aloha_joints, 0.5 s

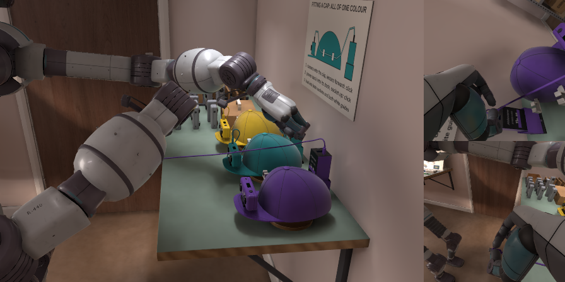R joints 78 48 -38 111 114 -98 -22, 531 -168 148, -47 0 -89, -1 100 0, 0, tips 25 43 134, 27 70 136, 9 56 78. L joints 111 11 -74 67 54 -46 -18, 995 -154 193, 60 9 -80, -36 92 -16, 0, tips 24 -43 134, 27 -71 136, 8 -55 93. Torso joints 403. Base. Camera 669 -1065 573, 9 92 -39, 100 -9 0
[1.929, 0.198, -1.284, 1.177, 0.937, -0.799, -0.306, 0.00, 0.024, -0.043, 0.134, 0.027, -0.071, 0.136, 0.008, -0.055, 0.093, 1.361, 0.836, -0.666, 1.936, 1.981, -1.716, -0.380, 0.00, 0.025, 0.043, 0.134, 0.027, 0.070, 0.136, 0.009, 0.056, 0.078, 0.403, 0.000, 0.000, 0.000]

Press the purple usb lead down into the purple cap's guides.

[1.880, 0.178, -1.285, 1.118, 0.959, -0.783, -0.335, 0.00, 0.024, -0.049, 0.133, 0.029, -0.061, 0.134, 0.008, -0.055, 0.093, 1.310, 0.839, -0.678, 1.923, 1.950, -1.701, -0.424, 0.00, 0.025, 0.049, 0.131, 0.028, 0.063, 0.133, 0.009, 0.056, 0.078, 0.403, 0.000, 0.000, 0.000]
